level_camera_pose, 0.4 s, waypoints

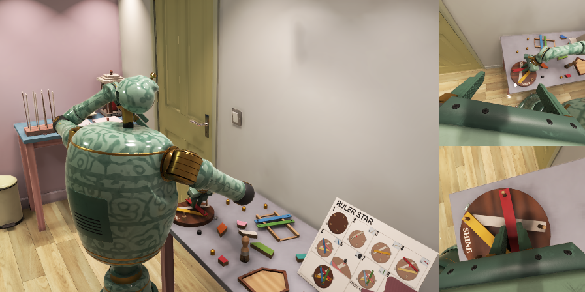R -95 921 1705, -23 90 36, 84 0 55, 21. L -324 535 1747, 64 75 19, 22 6 -97, 110. Base. Camera 970, 1 34 94, 100 -2 0
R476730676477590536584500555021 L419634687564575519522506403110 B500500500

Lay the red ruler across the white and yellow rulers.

R476730676477590536584500554032 L419634687564575519523506403110
